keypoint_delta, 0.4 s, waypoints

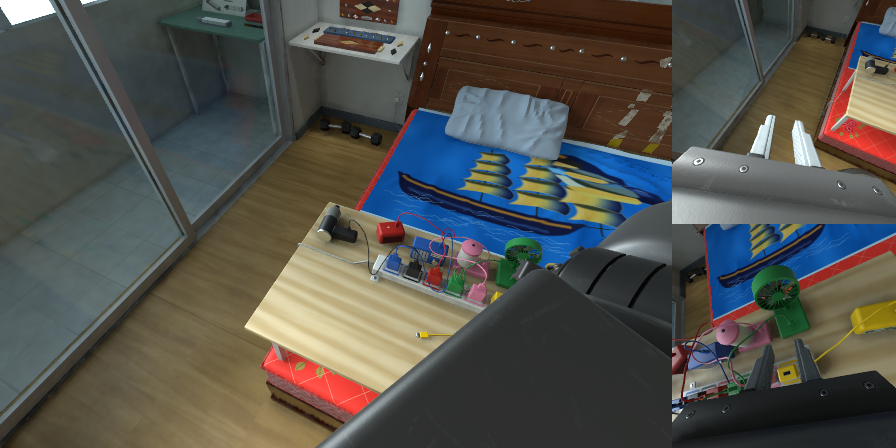R 479 694 445, 20 77 60, 85 17 -49, 29. L -568 454 162, -2 62 79, 97 19 -13, 25. Base. Head -35 48. Camera 1602, 0 74 67, 100 0 0

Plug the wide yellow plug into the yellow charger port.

R454477470454495500423528483 L499500500501500499501500499 B500500501 E502500
